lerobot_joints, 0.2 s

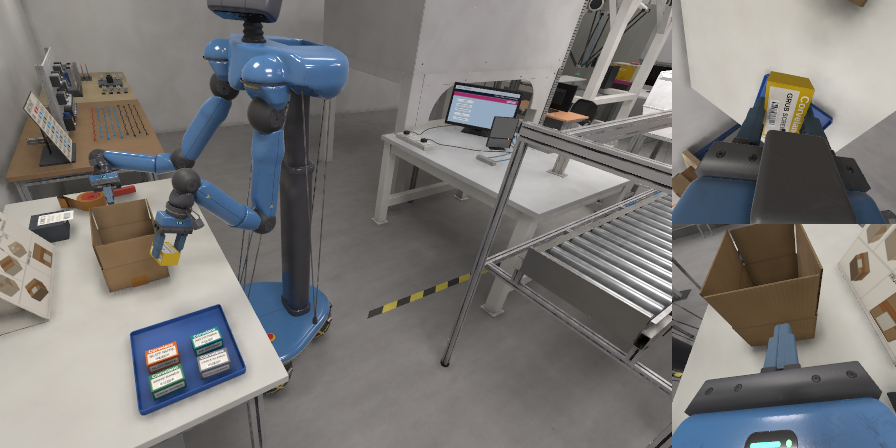R joints 21 28 70 63 -113 87, 565 -205 164, -1 88 -47, 100 1 -1, 0. L joints 12 0 139 -1 -114 -88, 438 297 217, 41 10 -91, -88 -23 -42, 49. Torso joints 682. Base. Camera 474 1246 870, -46 -71 -53, -86 51 6
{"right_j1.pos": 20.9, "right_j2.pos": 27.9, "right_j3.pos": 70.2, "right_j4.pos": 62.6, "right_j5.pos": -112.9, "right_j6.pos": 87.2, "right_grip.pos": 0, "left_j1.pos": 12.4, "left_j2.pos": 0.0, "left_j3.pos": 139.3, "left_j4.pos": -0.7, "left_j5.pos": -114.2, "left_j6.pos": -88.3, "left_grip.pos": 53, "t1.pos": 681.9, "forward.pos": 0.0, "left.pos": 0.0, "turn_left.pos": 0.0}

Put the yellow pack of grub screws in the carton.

{"right_j1.pos": 20.9, "right_j2.pos": 27.9, "right_j3.pos": 70.2, "right_j4.pos": 62.6, "right_j5.pos": -112.9, "right_j6.pos": 87.2, "right_grip.pos": 0, "left_j1.pos": 5.6, "left_j2.pos": 1.5, "left_j3.pos": 141.0, "left_j4.pos": -0.5, "left_j5.pos": -113.7, "left_j6.pos": -102.5, "left_grip.pos": 42, "t1.pos": 682.0, "forward.pos": 0.0, "left.pos": 0.0, "turn_left.pos": 0.0}
